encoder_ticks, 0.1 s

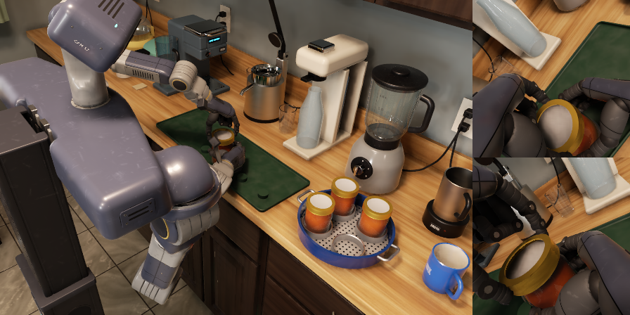R joints -91 22 63 89 9 -26 50, 481 192 68, 21 93 -31, 98 -22 1, 63, tips 16 8 124, 22 86 125, 4 86 125, -13 87 122, -28 83 109. L joints 61 98 -96 113 72 -51 39, 479 188 123, 0 1 -100, -93 36 1, 46, tips 15 -6 125, 14 -88 126, 6 -45 63, -10 -42 56, -22 -42 51. Torso joints 630. Base. Camera -192 -668 841, 52 61 -60, 77 -64 2
1008,2295,2766,3063,2146,1754,2617,63,16,8,124,22,86,125,4,86,125,-13,87,122,-28,83,109,2746,3159,957,3331,2868,1464,2491,46,15,-6,125,14,-88,126,6,-45,63,-10,-42,56,-22,-42,51,630,0,0,2048

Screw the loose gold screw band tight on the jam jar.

1009,2297,2766,3062,2145,1752,2618,49,17,40,119,21,69,124,4,76,124,-13,82,122,-27,82,109,2771,3130,970,3267,3065,1509,2121,31,15,-25,124,16,-69,125,6,-45,63,-11,-42,57,-21,-42,52,630,0,0,2048
